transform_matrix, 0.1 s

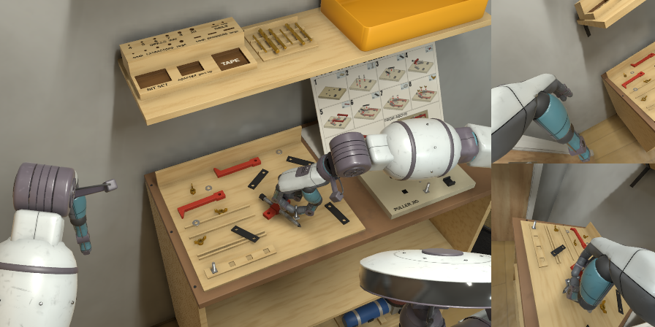R 644 -10 87, -1 -2 -100, 71 70 -2, 0, tips 25 45 133, 28 67 135, 9 55 81. L 643 495 318, 0 0 -100, -100 0 0, 119, tips 22 14 152, 30 -130 154, 6 -130 154. Base. Camera -136 444 1195, 64 -26 -72, -40 -92 -2
right matrix: -0.703 0.711 -0.013 0.644 0.711 0.703 -0.015 -0.010 -0.002 -0.020 -1.000 0.087; gripper: 0.000; thumb: 0.025 0.045 0.133; index: 0.028 0.067 0.135; middle: 0.009 0.055 0.081
left matrix: 0.001 -1.000 -0.001 0.643 -1.000 -0.001 -0.002 0.495 0.002 0.001 -1.000 0.318; gripper: 0.119; thumb: 0.022 0.014 0.152; index: 0.030 -0.130 0.154; middle: 0.006 -0.130 0.154
base: 0.000 0.000 0.000

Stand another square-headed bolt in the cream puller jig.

right matrix: -0.697 0.716 -0.038 0.652 0.717 0.695 -0.045 -0.061 -0.006 -0.059 -0.998 0.087; thumb: 0.025 0.048 0.132; index: 0.028 0.065 0.134
left matrix: 0.001 -1.000 -0.003 0.644 -1.000 -0.001 -0.001 0.495 0.001 0.003 -1.000 0.317
